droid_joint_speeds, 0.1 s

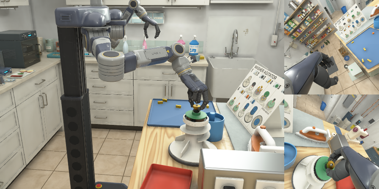R joints 62 81 -90 101 45 -84 78, 524 -334 223, 0 0 -100, 79 -62 0, 23, tips 16 28 124, 24 65 125, 6 67 125, -10 40 63, -21 39 57. L joints 104 74 -34 116 94 -110 5, 281 421 406, 0 0 -100, -100 0 0, 40, tips 15 -19 124, 21 -74 125, 4 -75 125, -12 -75 122, -27 -77 109. Torso joints 745. Base. Camera 406 -1359 635, -10 94 -34, 99 10 0

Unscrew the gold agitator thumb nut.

[0.51, 0.09, -0.08, -0.10, 0.86, 1.26, -2.13, 0.92, 0.000, 0.000, 0.000, 0.000, 0.000, 0.000, 0.000, 0.000, 0.000, 0.000, 0.000, 0.000, -0.003, 0.001, -0.011, 0.00, -0.03, -0.02, 0.01, -0.02, 0.01, -0.01, 0.58, 0.000, 0.000, 0.000, 0.000, 0.000, 0.000, 0.000, 0.000, 0.000, 0.000, 0.000, 0.000, 0.000, 0.000, 0.000, 0.008, 0.000, 0.000, 0.00]
